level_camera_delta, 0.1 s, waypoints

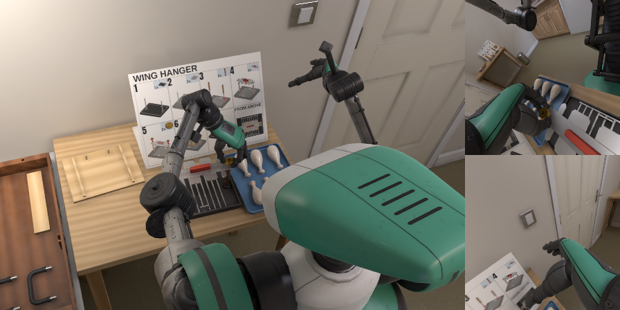R 266 827 1020, -61 64 47, 62 0 79, 96, tips 15 -12 123, 21 106 124, 4 106 125, -13 107 122, -28 104 102. L 73 1036 867, 0 100 1, -98 0 18, 16, tips 16 -30 124, 25 -61 126, 6 -62 125, -10 -40 59, -21 -40 54. Base. Camera 1166, 6 76 65, 100 -8 0

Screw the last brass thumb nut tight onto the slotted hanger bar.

R500500499499499500500i500500500r500500500 L500499499500504500485t500496499i499505499m500501499r500498498l500499498 B500500500
